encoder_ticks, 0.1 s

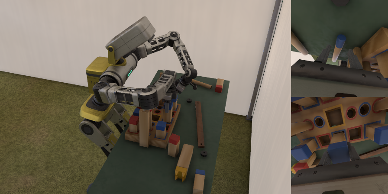R joints 107 23 -100 113 -77 82 -91, 351 -35 142, 0 0 -100, 1 100 0, 45. L joints 105 48 -125 106 -63 84 48, 321 231 53, -50 0 -87, 0 -100 0, 53. Torso joints 278. Base. Camera 641 -1367 1162, -25 78 -57, 95 30 0
3263,2305,914,3334,1171,2976,1008,45,3240,2593,631,3258,1337,3003,2593,53,278,0,0,2048

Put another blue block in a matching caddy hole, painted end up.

3247,2305,901,3342,1147,2960,1016,32,3215,2587,626,3246,1321,2983,2586,53,278,0,0,2048
